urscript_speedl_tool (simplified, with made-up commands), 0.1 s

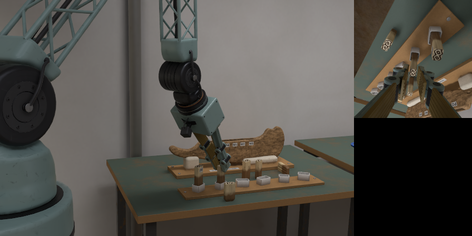R 136 419 1353, 38 83 41, -74 0 68, 21. Base. Camera 516, 0 20 98, 100 -1 0

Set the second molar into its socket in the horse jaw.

speedl(in_tool([0.000, 0.000, 0.000, 0.00, 0.00, 0.00]), a=5)
rq_move(255)
set_base([0.000, 0.000, 0.00])
